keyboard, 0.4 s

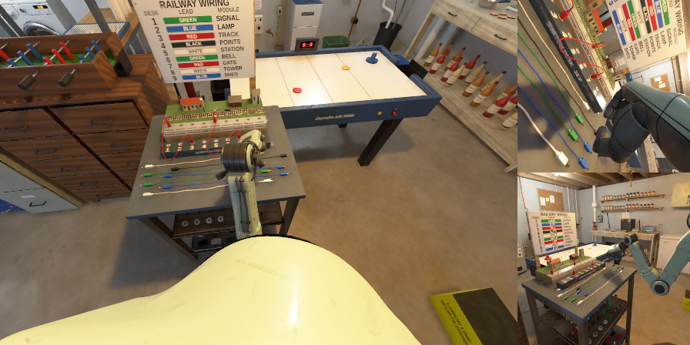R 6 565 478, 45 87 22, -23 -13 96, 10, tips 22 36 129, 23 77 131, 8 52 89, -13 48 80. Base. Camera 668, 0 81 58, 100 0 0

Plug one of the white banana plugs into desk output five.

> d38 f54 s39 k2 e3 j4
